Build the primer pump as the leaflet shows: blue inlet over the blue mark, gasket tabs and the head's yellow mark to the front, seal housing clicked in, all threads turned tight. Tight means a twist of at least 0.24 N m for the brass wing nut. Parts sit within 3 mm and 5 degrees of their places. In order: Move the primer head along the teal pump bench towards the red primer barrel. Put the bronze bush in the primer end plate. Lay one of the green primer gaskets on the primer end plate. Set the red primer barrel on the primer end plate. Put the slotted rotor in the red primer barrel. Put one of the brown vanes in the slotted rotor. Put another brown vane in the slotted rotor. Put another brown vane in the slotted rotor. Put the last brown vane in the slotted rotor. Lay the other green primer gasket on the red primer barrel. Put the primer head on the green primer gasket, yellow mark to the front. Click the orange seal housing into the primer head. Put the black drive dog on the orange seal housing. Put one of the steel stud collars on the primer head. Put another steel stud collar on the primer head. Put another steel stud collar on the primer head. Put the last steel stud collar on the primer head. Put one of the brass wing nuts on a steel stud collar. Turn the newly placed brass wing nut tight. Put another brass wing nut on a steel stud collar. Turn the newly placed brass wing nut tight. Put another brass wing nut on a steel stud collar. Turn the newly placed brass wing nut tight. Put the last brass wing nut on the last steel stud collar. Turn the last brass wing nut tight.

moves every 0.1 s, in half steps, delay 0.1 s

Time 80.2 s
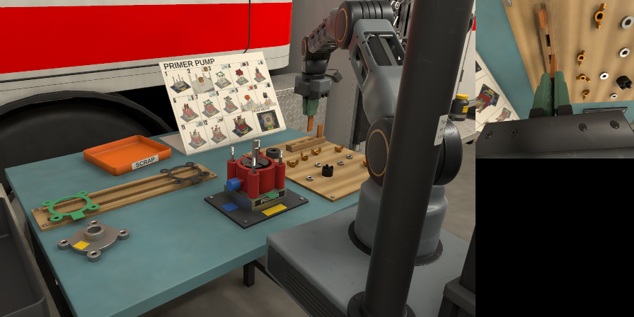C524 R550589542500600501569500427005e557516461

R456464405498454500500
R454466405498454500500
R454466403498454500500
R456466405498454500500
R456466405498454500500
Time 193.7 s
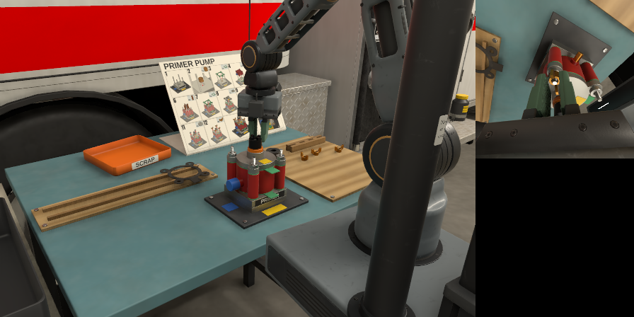C524 R507586475500600500596500472016e549488419

R500498500
R500490500
R504482504
R520480523500490500500
R537488543500480500500
R551508562500472500500
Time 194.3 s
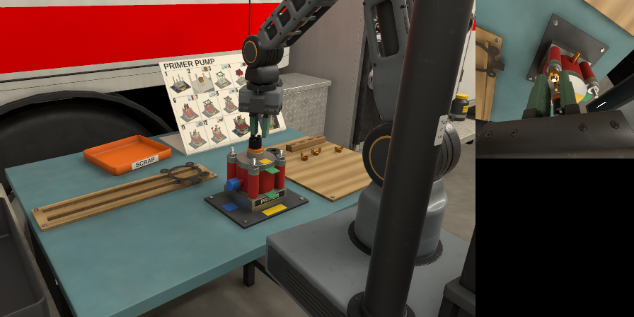C524 R509583477500600500597500475016e550487418

R558528570500470500500
R560542574500468500500
R560550572500468498500
R558554570502468498500
R558556570502470500500
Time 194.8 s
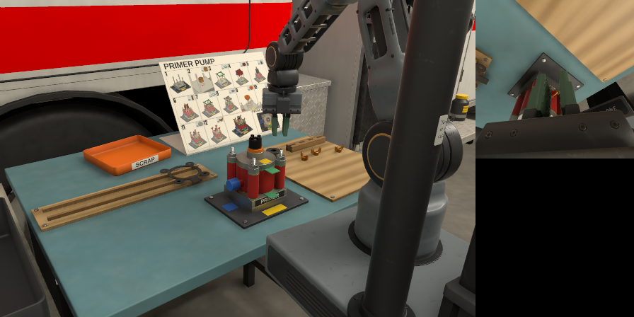C524 R524590494500600499600500501016e550492430

R557556568502470500500
R557554568502470500500
R555554566500470498500
R551550562500472498500
R540540547502478500500
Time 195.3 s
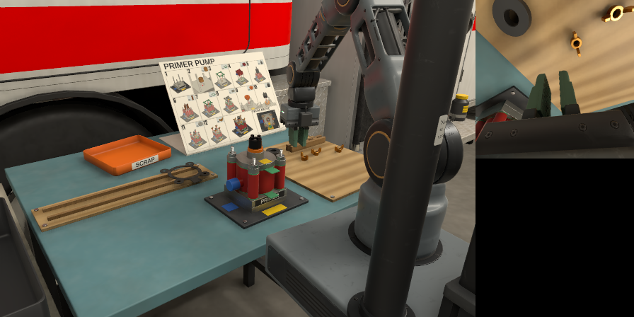C524 R538604512500600500596500529016e553502447

R527526532502486500500
R511512517
R502506506
hold
hold
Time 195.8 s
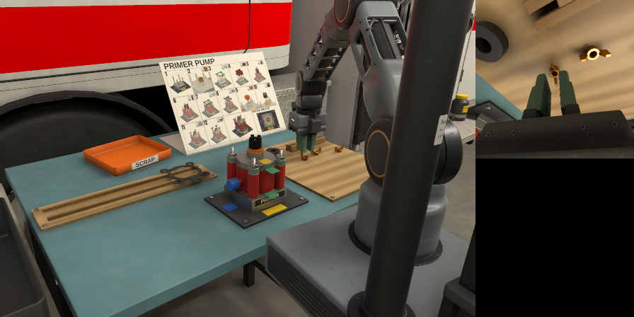C524 R545610520500600500592500539016e555508454

R500516500
R500528500500498500500
R500524500
hold
hold
